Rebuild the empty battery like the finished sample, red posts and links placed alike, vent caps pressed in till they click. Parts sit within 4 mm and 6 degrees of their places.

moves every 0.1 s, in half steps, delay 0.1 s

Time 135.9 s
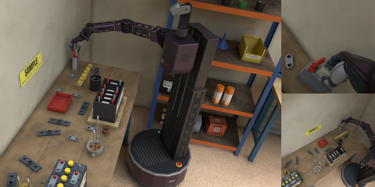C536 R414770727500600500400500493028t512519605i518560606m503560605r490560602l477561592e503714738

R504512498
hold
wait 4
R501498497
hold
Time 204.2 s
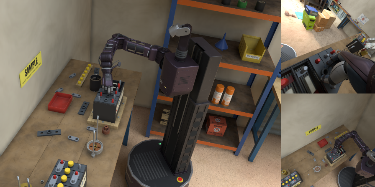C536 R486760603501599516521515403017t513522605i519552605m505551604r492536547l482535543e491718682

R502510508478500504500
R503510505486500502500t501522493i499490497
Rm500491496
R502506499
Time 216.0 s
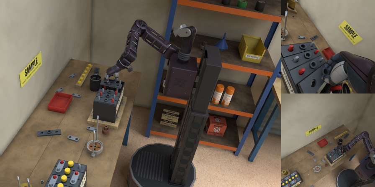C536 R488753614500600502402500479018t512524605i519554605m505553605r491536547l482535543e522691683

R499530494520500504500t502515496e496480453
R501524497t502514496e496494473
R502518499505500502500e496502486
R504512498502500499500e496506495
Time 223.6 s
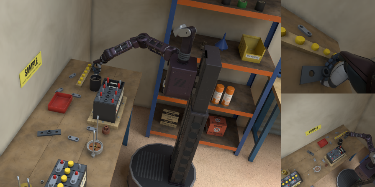C536 R455801716500600500418500558034t512516604i520563606m505563605r492534555l482533550e535727714

Rt501512500i500487500m500488500
hold
Rt500511500i500493500m500489500
Rt500501500i499496499m500499500
Rt501508497i499494498m500497498r500500499
Rt501515495i499491497m499493496r500500497l501500498
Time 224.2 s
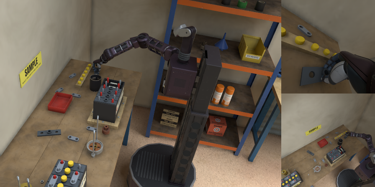C536 R455801716500600500418500558019t513522605i520554606m506555606r492534555l482533550e535727714

Rt501518494m499492496
Rt501518494i498491497m499491496
R501494497r500500498l501500498
R499484498m500490496r500500498
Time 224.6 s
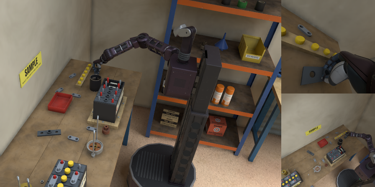C536 R455801716500600500418500558016t513524604i520551605m505555605r492534553l483533548e535727714

R501468497500496500500t501517494r500500498l500500498
R502448495500488500500t501518494r500500498l500500498
R506426489500478500500m500489496r500500498e522458518
R509406478500470500500i499492497r500500498l500501498e528444522
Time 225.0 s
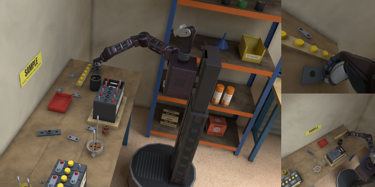C536 R455796716500600500416500555016t513524604i520551605m504555605r492534551l483533546e536724715

R515398462500466500500r500501498
R521400446500464500500
R528406432500462500500
R531414419500462500500
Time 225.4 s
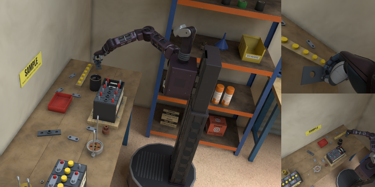C536 R457778710500600500407500536015t513524604i520550605m504554605r492534548l482534544e542714719

R534426409500462500500t501519494i498493498r500501499l500501499
R537436401499462498500e514466502
R539444395499460498500e508468498
R539450395499462498500e501470493
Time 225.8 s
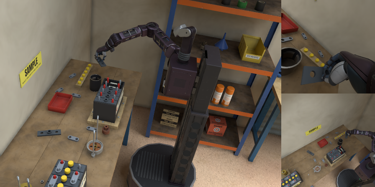C536 R464763693499600500401499511015t513525604i520551605m504555606r492535548l482534543e547707721

R540456393500462500500e498474490
R539460391500462500500
R541462390499462498500
R542466387499462498500
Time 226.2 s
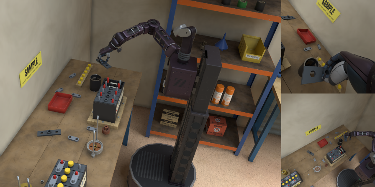C536 R471754673499600501401499486015t513525604i520551605m504555606r492535548l482535543e546702719

R542468387499462498500t500518494m501488495r499501499l500501500
R540472388500462500500e472476469
R540474388500462500500e470472463
R542478387500462500500e467474458
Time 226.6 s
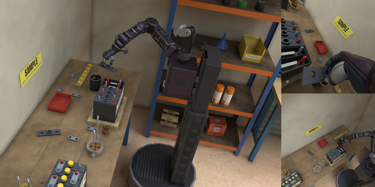C536 R479748652500600501408500461016t512525604i520551605m505555606r491536547l482535543e542697714

R542484392497464499500e466480456
R537492401497466499500
R531506419499472498500
R522522443500478500500
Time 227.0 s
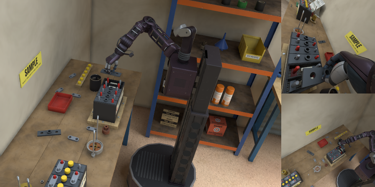C536 R487745632500600500420500440016t511524604i520550605m506555606r491536547l482535543e535693706

R512528470500486500500
R505524487t503519494
R502516495
R501512497
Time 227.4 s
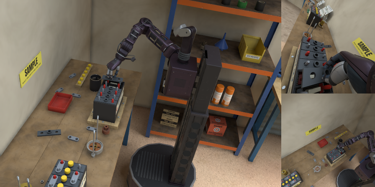C536 R489749624500600500427500432016t511524604i520550605m506555606r491536547l482535543e531695702

R502510499
R502506499
hold
R501500497
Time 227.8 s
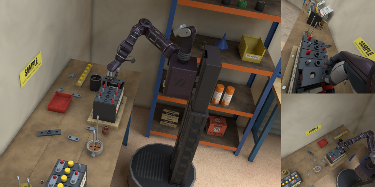C536 R490752624500600500427500432016t512524604i520550605m506555606r491536547l482535543e530696702

hold
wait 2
R504516489515500504500
R506530484528500507500
R505536482528500509500i499494498m499487494
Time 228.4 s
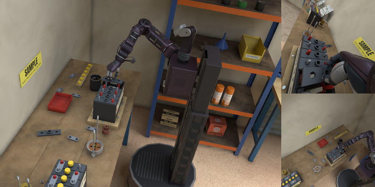C536 R490753624500600503427502432016t512524604i520550605m506555606r491536547l482535543e529696701

R502530490520500506500e483490464
R501524497
R502518499504500500500
R505512496
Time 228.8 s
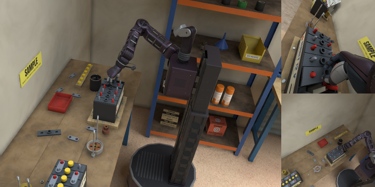C536 R490759622496598518427509432016t512524604i520550605m506554605r491536547l482535543e526694693

R506508493501500497500
R506506493500500496500
R502504495497502495500
R499504498490500498500
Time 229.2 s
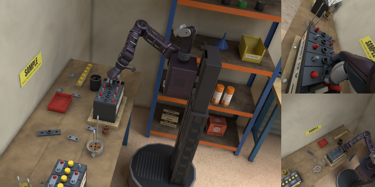C536 R490761622497598518427510433015t512524604i520550605m505554605r491536547l482535543e525695692

R496504502480500500500
R498506505475500503500i499496499
R501506506475500503500
R504506503
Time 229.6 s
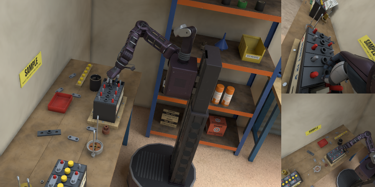C536 R490761622498600508427504432015t512524605i520549605m505554605r491536547l482535543e526699697

R503506501494500501500
hold
hold
Rt502515496i499496499m499490496
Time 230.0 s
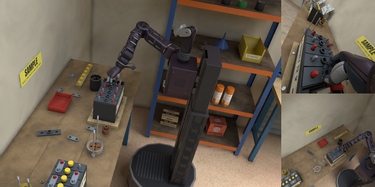C536 R490761623497600501427498432016t512524604i520550605m505555605r491536547l482535543e527701701

R501504497t500505499i500499500m500496499
Rt500499500i500501500m500501500
Rt500496500i500503500m501503500
Rt500495500i500505500m500505500
Rt501493500i500511499m500507499r500499504l500498502
Rt501492501i500508500m500504500r500499503l500499502
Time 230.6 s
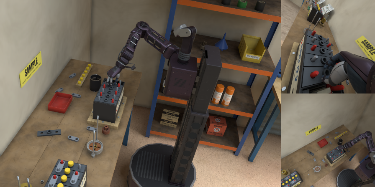C536 R490762623497600501427498432021t512522604i520553606m505558606r491536547l482535543e527701701

Ri500507500m500501500r500498506l500499504
R502502499t501493501i500506501m500499500r500500503l500499502
R502494499t501494500r500501503l501498503
R502480499t501494500i501505501r500500502l501499503
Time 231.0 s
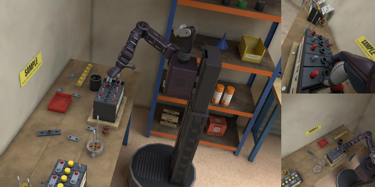C536 R490761623497600501427498432029t513518604i519559605m505561605r491534552l481534546e527701701

R501464497t500498500i501504500r500500502l501500503
R499452498t499501500i501505500m500502500e513466499
R486448507500510500500t499502500i500501500r500499501
R466448516500524500500t500502500i500499500
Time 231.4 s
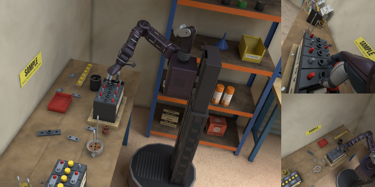C536 R490756623497600501427498432036t513514605i520564605m505561605r491535554l482533549e529697701

R443456529500534500500
R427464538500540500500t500501500r500500501
R420470542500542500500i500499500
R422474541501540502500e494488483
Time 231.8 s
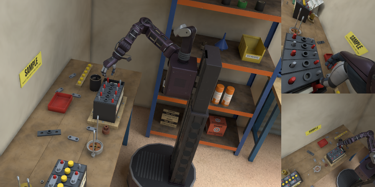C536 R480747628497600501415498448035t513516605i520563605m505563605r491534555l482533550e530693700

R445484528501528502500
R475492512
hold
hold
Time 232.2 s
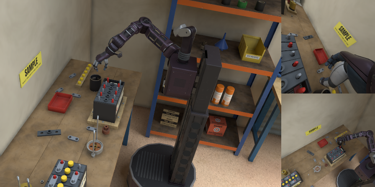C536 R469744634498600501406498465035t513516605i520563605m505563605r491534556l482533550e529692698

R503500496
B500501500
B500506500
B501514500
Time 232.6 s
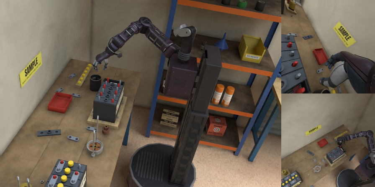C536 R469744634497600502406498465034t513516605i520563605m505563605r491534556l482533550e529692698

B502524500
B503533499
B504541499
B504548500
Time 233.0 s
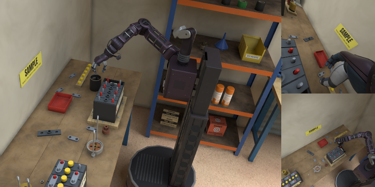C536 R467744626497600501406498465034t513516605i520563605m505563605r491534556l482533550e527692689

B504555500
B505561499
B505565499
B506569500
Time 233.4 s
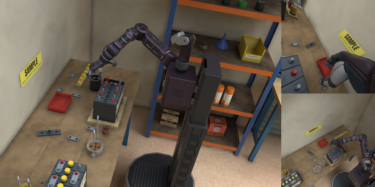C536 R462744605497600502406498466034t513516605i520563605m505563605r491534556l482533550e523692668

B506572500
B506574499
B506575499
B506574500
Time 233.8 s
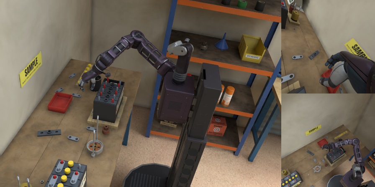C536 R456744576497600502406498466034t513516605i520563605m505563605r491534556l482533550e517692640

B506573500
B505569499
B505565499
B505561500
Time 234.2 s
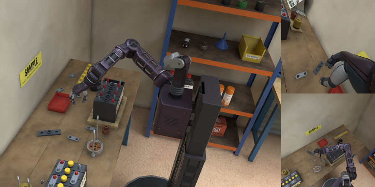C536 R449744547497600502406498466034t513516605i520563605m505563605r491534556l482533550e510692611

B505555500
B504549499
B503541499
B503532500
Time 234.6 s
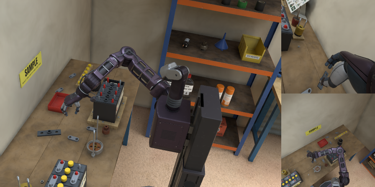C536 R444744524497600502406498466034t513516605i520563605m505563605r491534556l482533550e505692588

B502524500
B501515500
hold
hold
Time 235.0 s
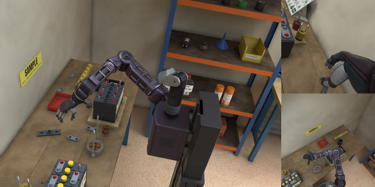C536 R442744514497600502406498466034t513516605i520563605m505563605r491534556l482533550e503692578

hold
hold
hold
hold
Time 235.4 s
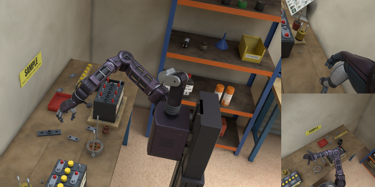C536 R442744515497600501406498466034t513516605i520563605m505563605r491534556l482533550e503692577

hold
hold
R481518520500510500500
R456536543500522500500
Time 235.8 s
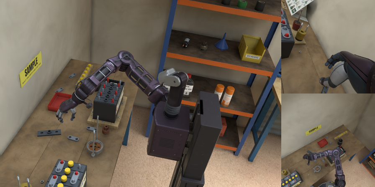C536 R442744514497600502406498466034t513516605i520563605m505563605r491534556l482533550e503692577

R437550563499530498500
R430550568499534498500
R431552570500534500500
R431554570500536500500e479534488
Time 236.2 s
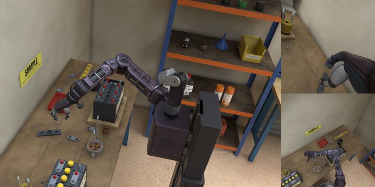C536 R431752525499600501402499483034t513516605i520563605m505563605r491534556l482533550e500698578

R432560567500536500500e479536483
R435564564500534500500e474542477
R441574558500534500500e472552473
R448582553500534500500
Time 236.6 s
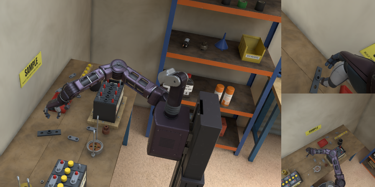C536 R418763538500600501400500506034t513516605i520563605m505563605r491534556l482533550e496705575

R461586538501532502500
R474582525501528502500
R485570511501524502500
R493556503500518500500
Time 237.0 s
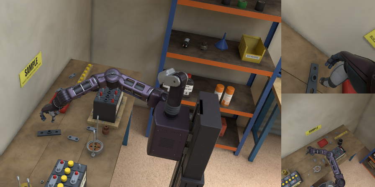C536 R409780547501600500404500527034t513516605i520563605m505563605r491534556l482533550e491716569

R498536501501510502500
R502520499
R504508498
R501504497
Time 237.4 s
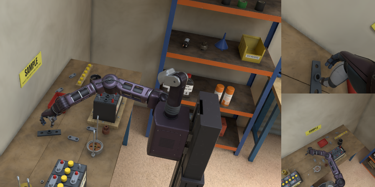C536 R408788548500600500406500535034t513516605i520563605m505563605r491534556l482533550e489722566

R501502497
hold
hold
hold
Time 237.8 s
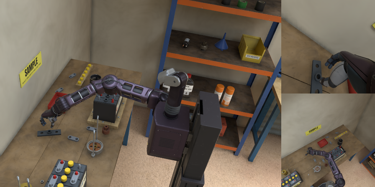C536 R408789548500600501406500535034t513516605i520563605m505563605r491534556l482533550e489723566

R504514498498502501500
R504532500e497514495
R504548500
R504546498500500500500
R504542498
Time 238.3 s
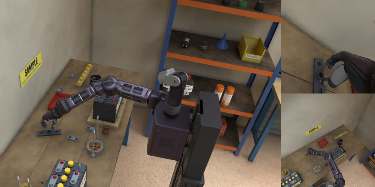C536 R409794548500600500407500536034t513516605i520563605m505563605r491534556l482533550e489725565

R502532499
R502518499
hold
hold
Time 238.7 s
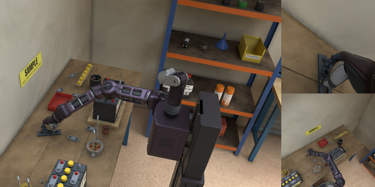C536 R409801548500600499407500536034t513516605i520563605m505563605r491534556l482533550e489730564

hold
Rt500512500i500488500m500488500
hold
Rt500512500i500489500m500488500
Rt501506498i499498499m500498498r500500499
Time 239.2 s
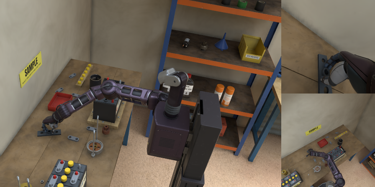C536 R409801548500600500407500536020t512522605i520555606m505556606r491534556l482533550e489730564

Rt501509496i499498498m500497497r500500497l500500498
Rt501515496i499493498m499492497
R501496497t501516496i499492498m499490498
R501486497i499491498r500500498l501500498
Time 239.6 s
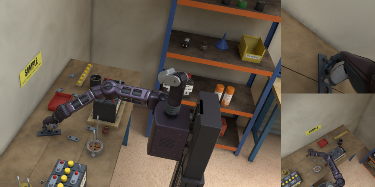C536 R409801548500600499407500536018t512524604i520554605m505555605r491534554l482533548e489730564

R502470499t502517495m500490497r500500498
R504448503500502500500t502519494i498491497r500500498l501500498
R509426514i498491497m500490495r500500498l500500498
R515410528500502500500t502521493i498490497m500489495r500500498e516438539
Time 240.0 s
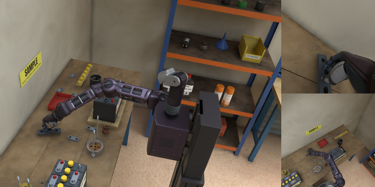C536 R409796548500600500407500536017t512524605i521553605m505554606r491534551l482533546e489726565

R523404549500504500500e526432552
R531408565t502523492i498489497m500489495r500501498l500501498
R537418580499504498500
R542428589499504498500
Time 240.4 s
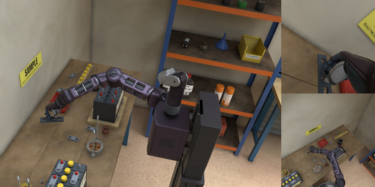C536 R413779557500600500407500538016t512524605i521552606m505554606r492534549l482533545e494715575

R544436594500504500500
R545442596502504499500r500501499l500501499e559470561
R548448597502504499500e559476556
R546452598500504500500e562482553
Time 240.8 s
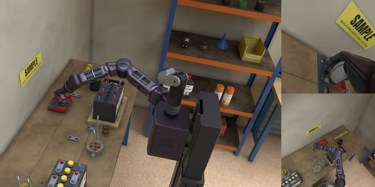C536 R421766575500600499408500540016t512524605i521552606m505554606r492535548l482534543e505708589

R548454601500504500500e561492551
R548456601500506500500e561494544
R548458601e555496538
R548458601500504500500
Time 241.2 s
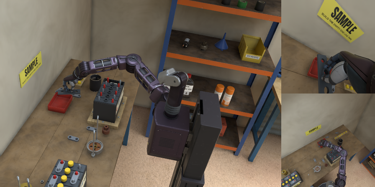C536 R430758595500600499410500543016t512524605i521552606m505554606r492536547l482535543e518705599

R548458601502504499500
R548458601502504499500
R545458596500504500500
R542460589500504500500
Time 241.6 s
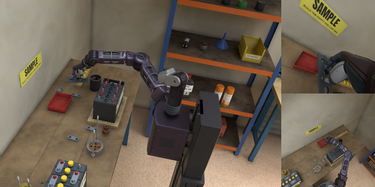C536 R439750616500600500411500545016t512524605i521552606m505554606r492536547l482535543e528706605

R531468565
R517482532
hold
R501498497
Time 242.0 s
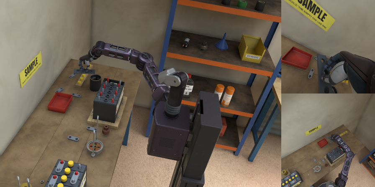C536 R445744629500600499412500547016t512524605i521552606m505554606r492536547l482535543e532706607

hold
B500501499
B497506490
B493515473
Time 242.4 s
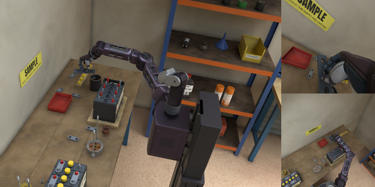C536 R445744629500600499412500547016t512524605i521552606m505554606r492536547l482535543e532706606

B489526454
B486534441
B485537436
B485535439
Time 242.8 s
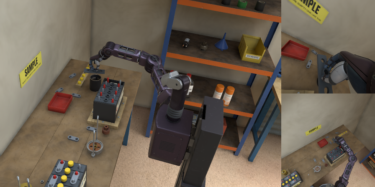C536 R464744633500600500418500557016t512524605i521552606m505554606r492536547l482535543e548706601

B488529449
B492519466
hold
hold
